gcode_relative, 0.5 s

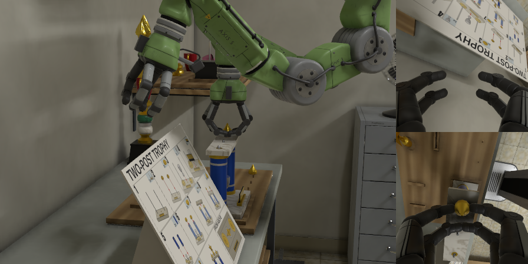R 395 60 955, 1 0 -100, -98 -18 -1, 21, tips 18 -18 131, 18 19 131, -18 6 130, -18 -6 130. L 507 471 1084, 35 19 -92, -50 87 -1, 54, tips 18 35 134, 18 -35 134, -18 -34 134, -18 35 134. Base. Camera 157 1587 1270, 20 -96 -19, -98 -20 0

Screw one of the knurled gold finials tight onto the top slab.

T1 G91 G1 X1.4 Y0.2 Z-3.3 A-0.1 B0.0 C-3.5 S6.1
T2 G91 G1 X0.0 Y0.0 Z0.0 A0.0 B0.0 C0.0 S54.2
